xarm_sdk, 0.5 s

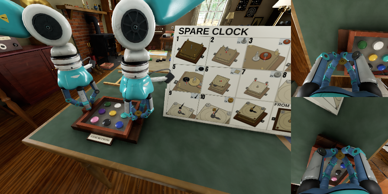R 372 -30 48, -1 0 -100, -74 67 1, 16, tips 0 -14 122, 16 0 123, 0 16 123, -14 0 122. L 451 141 47, 0 1 -100, 42 -91 -1, 9, tips 0 12 122, 5 0 118, 0 -11 120, -25 0 122. Base. Head -10 37. Camera 162 -15 266, 79 -14 -60, -17 -98 0
right.set_servo_cartesian([372.3, -29.6, 48.2, 179.6, -0.7, -132.1])
right.set_gripper_position(111)
right.move_thumb(0.0, -13.6, 121.8)
right.move_index(15.6, 0.0, 123.1)
right.move_middle(0.0, 16.3, 123.1)
right.move_ring(-14.3, 0.0, 122.1)
left.set_servo_cartesian([451.1, 141.0, 47.3, -179.5, -0.4, 24.8])
left.set_gripper_position(64)
left.move_thumb(0.0, 11.8, 121.5)
left.move_index(4.6, 0.0, 117.9)
left.move_middle(0.0, -11.1, 119.8)
left.move_ring(-25.4, 0.0, 122.1)
base.move(0.0, 0.0, 0.0)
head.move(-10.0, 37.0)

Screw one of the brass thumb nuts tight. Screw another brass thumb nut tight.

right.set_servo_cartesian([375.5, -27.9, 48.8, 180.2, -0.2, -186.0])
right.set_gripper_position(10)
right.move_thumb(0.0, 2.8, 111.2)
right.move_index(-13.6, 1.0, 101.9)
right.move_middle(1.0, -14.2, 102.9)
right.move_ring(11.0, 1.0, 105.0)
left.set_servo_cartesian([448.2, 136.5, 48.2, -179.7, 0.1, -30.3])
left.set_gripper_position(0)
left.move_thumb(0.0, -3.5, 111.6)
left.move_index(-10.8, 0.0, 106.2)
left.move_middle(0.0, 9.5, 106.1)
left.move_ring(8.4, 0.0, 104.6)
base.move(0.2, 0.0, 0.0)
